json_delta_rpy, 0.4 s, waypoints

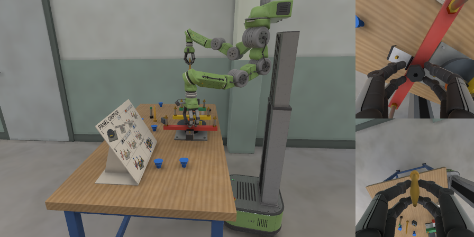R 603 -451 369, 0 0 -100, -100 7 0, 10, tips 19 -13 147, 18 13 147, -18 6 144, -18 -5 144. L 403 470 135, 0 1 -100, 57 -82 0, 37, tips 18 26 147, 18 -26 147, -18 -26 147, -18 26 146. Base. Camera 171 1609 572, 25 -91 -33, -97 -25 -2

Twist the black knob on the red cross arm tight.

{"right": {"position": {"x": 0.0, "y": -0.1, "z": 0.1}, "grip": 0.00, "thumb": {"thumb_x": 0.0, "thumb_y": 11.1, "thumb_z": -5.0}, "index": {"index_x": 1.0, "index_y": -17.0, "index_z": -7.0}, "middle": {"middle_x": 0.0, "middle_y": -9.8, "middle_z": -4.2}, "ring": {"ring_x": 0.0, "ring_y": 8.1, "ring_z": -4.0}}, "left": {"position": {"x": 4.4, "y": -4.4, "z": 29.5}, "rotation": {"roll": -0.7, "pitch": 0.2, "yaw": -0.5}, "thumb": {"thumb_x": -0.3, "thumb_y": 0.1, "thumb_z": 0.1}, "index": {"index_x": 0.0, "index_y": 0.1, "index_z": 0.0}, "middle": {"middle_x": 0.0, "middle_y": -0.3, "middle_z": -0.1}, "ring": {"ring_x": 0.0, "ring_y": -0.4, "ring_z": -0.1}}, "base": {"forward": -0.1, "left": 0.2, "turn_left": 0.0}}
